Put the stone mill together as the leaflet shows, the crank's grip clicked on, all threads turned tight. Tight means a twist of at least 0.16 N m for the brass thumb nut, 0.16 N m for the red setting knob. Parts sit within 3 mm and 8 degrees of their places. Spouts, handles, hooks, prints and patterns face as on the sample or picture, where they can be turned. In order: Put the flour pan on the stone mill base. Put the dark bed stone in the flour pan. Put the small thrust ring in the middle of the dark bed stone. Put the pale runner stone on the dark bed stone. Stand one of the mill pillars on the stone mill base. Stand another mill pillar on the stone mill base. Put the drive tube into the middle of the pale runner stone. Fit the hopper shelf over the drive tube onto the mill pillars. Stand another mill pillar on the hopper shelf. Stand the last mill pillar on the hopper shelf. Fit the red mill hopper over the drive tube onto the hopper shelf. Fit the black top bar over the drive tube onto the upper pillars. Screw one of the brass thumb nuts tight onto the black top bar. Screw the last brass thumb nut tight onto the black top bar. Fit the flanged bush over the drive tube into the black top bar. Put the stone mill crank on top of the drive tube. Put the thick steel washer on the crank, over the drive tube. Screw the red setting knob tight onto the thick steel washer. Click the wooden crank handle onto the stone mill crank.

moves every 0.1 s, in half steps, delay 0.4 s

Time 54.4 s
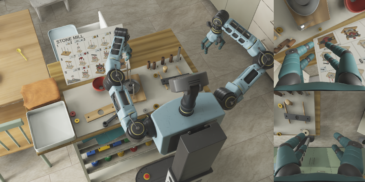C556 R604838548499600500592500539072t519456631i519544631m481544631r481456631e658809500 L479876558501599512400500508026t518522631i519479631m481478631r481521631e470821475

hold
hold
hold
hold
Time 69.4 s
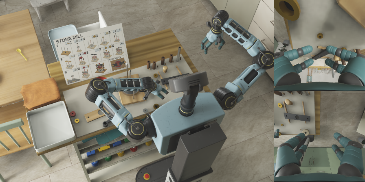C556 R604837548500600500592500539072t519456631i519544631m481544631r481456631e658809500 L534896515540583539431500572028t518522609i519478609m481478609r481522609e450819461

L495494494512500489500
L497496495509502492500
L497498497506500494500
hold
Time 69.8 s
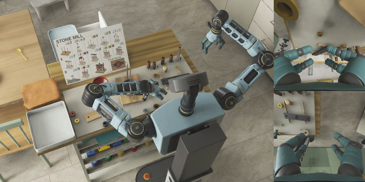C556 R604837548500600500592500539072t519456631i519544631m481544631r481456631e658809500 L533895514547577544431500572028t518522609i519478609m481478609r481522609e446822457

L499498497501500498500
hold
hold
hold
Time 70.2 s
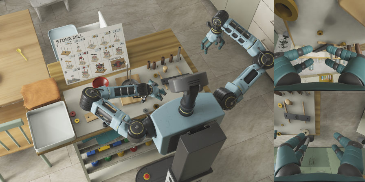C556 R604837548500600500592500539072t519456631i519544631m481544631r481456631e658809500 L533894514551571549431500573028t518522609i519478609m481478609r481522609e443826453

L503506499
L505512504
L512524510
L516534515e519524527
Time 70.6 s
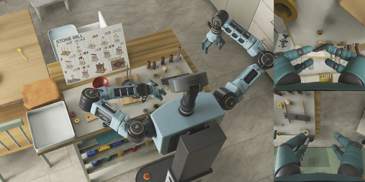C556 R604837548500600500592500539072t519456631i519544631m481544631r481456631e658809500 L533894514551571548431500573028t518522609i519478609m481478609r481522609e443826453

L519542519
L518546516
L514540510
L506532506
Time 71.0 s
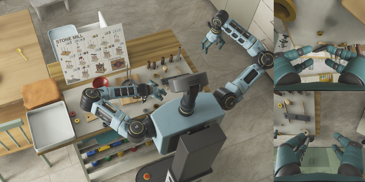C556 R604837548500600500592500539072t519456631i519544631m481544631r481456631e658809500 L534897515551571548431500573028t518522609i519478609m481478609r481522609e444829455

L502520501
L500512500
hold
L499502497
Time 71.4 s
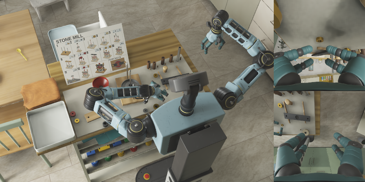C556 R604838548500600500592500539072t519456631i519544631m481544631r481456631e658808500 L537904518552571548432500573028t518522609i519478609m481478609r481522609e447835459

L499500497
Lt500495500i500505500m500505500r500495500
hold
Lt500495500i500505500m500505500r500495500
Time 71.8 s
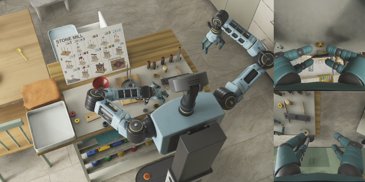C556 R604837548500600500592500539072t519456631i519544631m481544631r481456631e658808500 L538906518551571548432500573028t518522609i519478609m481478609r481522609e447836459

Lt500495500i500505500m500505500r500495500
Lt500495500i500505500m500505500r500495500
Lt500495500i500505500m500505500r500495500
Lt500495500i500505500m500505500r500495500
Lt500499500i500500501m500505500r500495500
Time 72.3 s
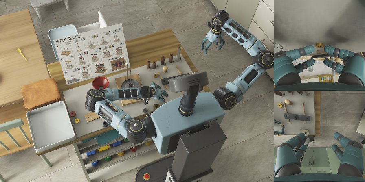C556 R604837548500600500592500539072t519456631i519544631m481544631r481456631e658808500 L538907518551571548431500573018t518517609i519483609m481483609r481517609e447837459

Li500499500m500505500r500495500
Lm500505500r500495500
Lm500505500r500495500
Lt500498499i500502499m500501499r500499499
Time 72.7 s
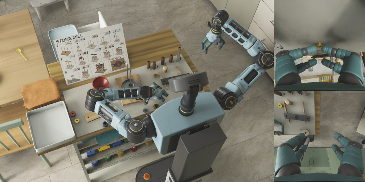C556 R604837548500600500592500539072t519456631i519544631m481544631r481456631e658808500 L538906518551571548431500573007t518511610i519488609m481488609r481511609e447836459

Lt500497498i500504498m500502497r500498497
Lm500501498r500499498
Lm500502498
L499496497
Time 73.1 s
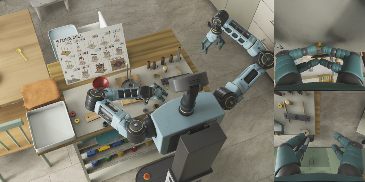C556 R604837548500600500592500539072t519456631i519544631m481544631r481456631e658808500 L538906518551571548431500573008t518511609i519487609m481493609r481507609e447836459

L499492497
L499484497t500498499e499482502
L499474497
L501462496
L501454498
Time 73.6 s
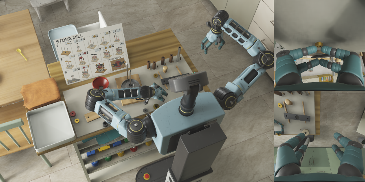C556 R604837548500600500592500539072t519456631i519544631m481544631r481456631e658808500 L537906518551571548431500573007t518510609i519488609m481493608r481507608e447836459

L499458497
L499468497
L499482497
hold
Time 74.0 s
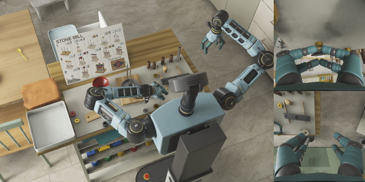C556 R604837548500600500592500539072t519456631i519544631m481544631r481456631e658809500 L537902518551571549431500573007t518510609i519488609m481493608r481507608e447833459

hold
hold
hold
hold
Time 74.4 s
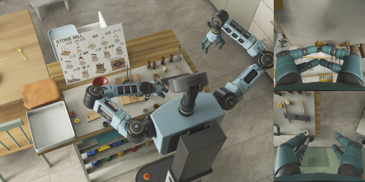C556 R604837548500600500592500539072t519456631i519544631m481544631r481456631e658809500 L537897518551571548431500573007t518510609i519488609m481493608r481507608e447829458

L497486497500502500500e502476501
L494470498500506500500
L487442500499512502500
L481416500499516504500
L474388504499520504500i500504498r500498499
L471368506499524504500t500497499
L467360506499526504500i500505497m500503498r500497498
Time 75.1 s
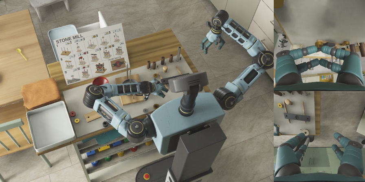C556 R604837548500600500592500539072t519456631i519544631m481544631r481456631e658808500 L537894519552571547433500574007t518510609i519488609m481493608r481507608e447823458

L461362503499530504500t500497498i500506497
L442380505497530503500t500496497i500506496m500504497r500496497
L422402509497530503500i500507496m500505497
L397434514499530504500r500496497
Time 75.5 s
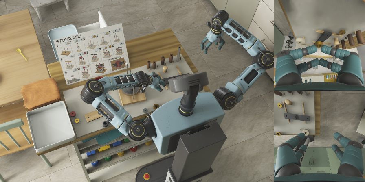C556 R604837548500600500592500539072t519456631i519544631m481544631r481456631e658808500 L533875520555573541442499581006t519510609i519488609m481493608r481506608e446808451

L380456517499530504500
L375474518499526504500m500504497
L382484516499522504500
L409490511499516504500
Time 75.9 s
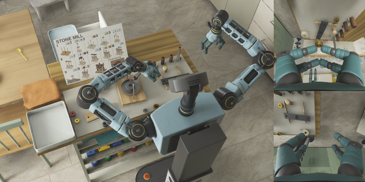C556 R604837548500600500592500539072t519456631i519544631m481544631r481456631e658808500 L522855521559575530456499590006t519510609i519488609m481494608r481506608e441811445

L439494506499512502500
L468496501
Li500506496m500503498r500497498
Lt500498498i500504497m500501499r500499499
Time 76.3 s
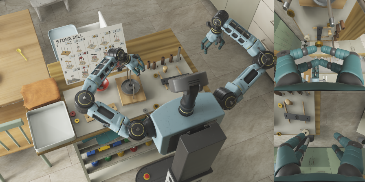C556 R604837548500600500592500539072t519456631i519544631m481544631r481456631e658809500 L502851524562576521470498596006t519510609i519488609m481494608r481506608e438816442

L499500497t500498499i500504498
hold
Lm500501499
hold
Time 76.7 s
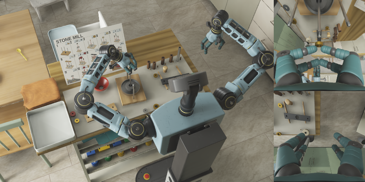C556 R604837548500600500592500539072t519456631i519544631m481544631r481456631e658809500 L497850525562576518474498597006t519510609i519488609m481494608r481506608e438816442

hold
hold
L499502497
L499504497
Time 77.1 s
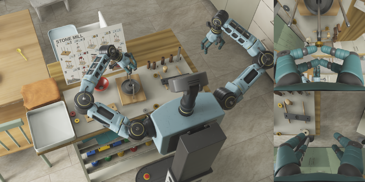C556 R604837548500600500592500539072t519456631i519544631m481544631r481456631e658808500 L496850525562577518474498597006t519511609i519488609m481493608r481507608e438816442

L497508497
L497512497
L497516497
L499516497
L499516497
L501512498
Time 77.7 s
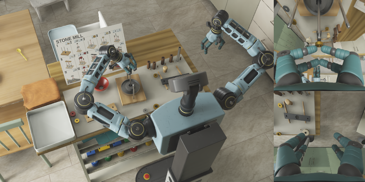C556 R604837548500600500592500539072t519456631i519544631m481544631r481456631e658808500 L496852525562577518474498597006t519511609i519488609m481493608r481507608e438817442

L501508498
L501504498
L499502496
hold
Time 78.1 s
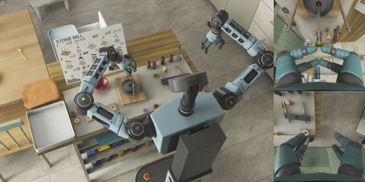C556 R604837548500600500592500539072t519456631i519544631m481544631r481456631e658808500 L496854525562577518474498597006t519511609i519488609m481493608r481507608e438818442

L499500497
hold
hold
hold
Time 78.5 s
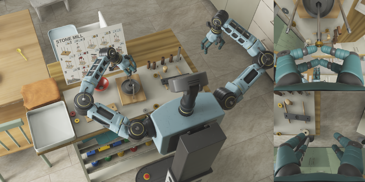C556 R604837548500600500592500539072t519456631i519544631m481544631r481456631e658808500 L496855525562577518474498597006t519511609i519488609m481493608r481507608e438818442

hold
L501506496
L501514496
L499532497
L499546497
L499562497
L501572498e499520504
L501578498
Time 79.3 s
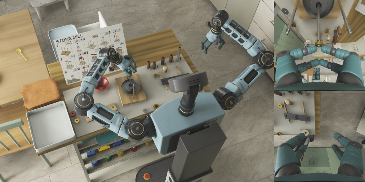C556 R604837548500600500592500539072t519456631i519544631m481544631r481456631e658808500 L496857525562577518474498597006t519511609i519488609m481493608r481507608e437819442

L501580498
L499580497
L499578497
L499576496
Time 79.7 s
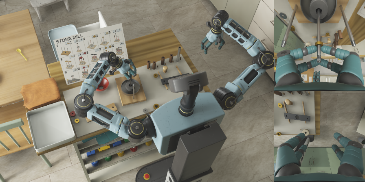C556 R604837548500600500592500539072t519456631i519544631m481544631r481456631e658809500 L496868525562576518474498597006t519510609i519488609m481493608r481507608e437823443

L501572496
L501560498
L501544498i500504497
L499528497
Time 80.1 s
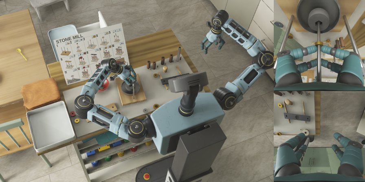C556 R604837548500600500592500539072t519456631i519544631m481544631r481456631e658809500 L496881525562576518474499597006t519510609i519488609m481493608r481507608e437828444

hold
L499506497
hold
hold
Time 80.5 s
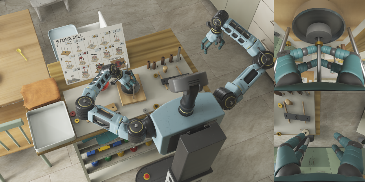C556 R604837548500600500592500539072t519456631i519544631m481544631r481456631e658809500 L496891525562576518474498597006t519510609i519488609m481493608r481507608e437832444

hold
hold
hold
hold
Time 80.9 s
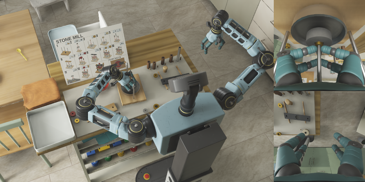C556 R604837548500600500592500539072t519456631i519544631m481544631r481456631e658809500 L496893525562577518474498597006t519511609i519488609m481493608r481507608e437832445

L503500499
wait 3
Lt500498499i500503498r500499499
Lt500499500i500501500m500501500r500499500
Lt500501500i500499500m500499500r500501500
Lt500504500i500496500m500496500r500503500
Lt500506500i500494500m500494500r500506500
Lt500511500i500489500m500487501r500514501
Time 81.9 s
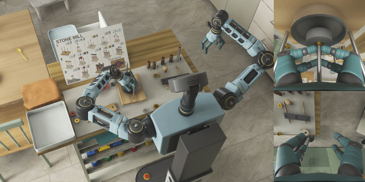C556 R604837548500600500592500539072t519456631i519544631m481544631r481456631e658809500 L496893525562577518474498597006t519511610i519488609m481493608r481507608e438832445

L499498497i500493500m500488501
hold
hold
Lm500498500
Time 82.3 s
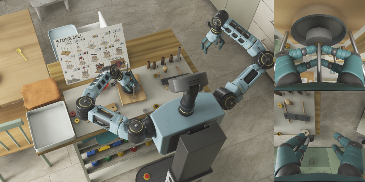C556 R604837548500600500592500539072t519456631i519544631m481544631r481456631e658809500 L496893525562577518474498597015t519515610i519484609m481489608r481510608e438832445

Lr500501500
hold
hold
R494508492496500499500 L499496497
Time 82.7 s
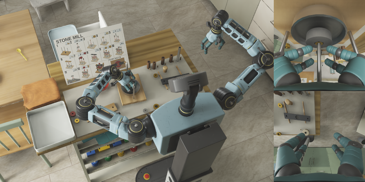C556 R604837548500600500592500539072t519456631i519544631m481544631r481456631e658809500 L496893525562577518474498597028t519523610i519478609m481478609r481522609e437832445

R490522486491498495500 L493490496
R479546475482496490500e483490514 L480482492
R469570465474492488500e475490521 L462478486501502503500
R458592453465490483500e463488532 L444470478501506504500
R450608447460488481500 L430464470500514506500
R447616442457488478500 L423452459498528512500
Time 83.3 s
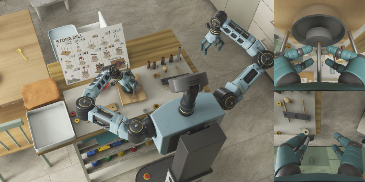C556 R603840547501600497592500539072t519456631i519544631m481544631r481456631e658808500 L495892525562577518474498597028t519523610i519478609m481478609r481522609e437832444

R447620442457488478500 L422440448498542520500
R448620440457488478500e411510564 L425428439498554527500e499458489
R449620440457488478500e400520565 L427418433499562531500
R452612445460490479500e397528560 L428414429502566534500
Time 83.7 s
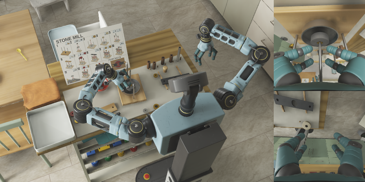C556 R595858537515595474589499546072t519456631i519544631m481544631r481456631e650807507 L484886520560579514481497598028t519523610i519478609m481478609r481522609e435830439

R457598451466490481500 L428414427504568535500
R468574463475492486500 L430414428506568533500
R479550473484494491500 L431414426509570532500
R490526484 L431414426513570531500
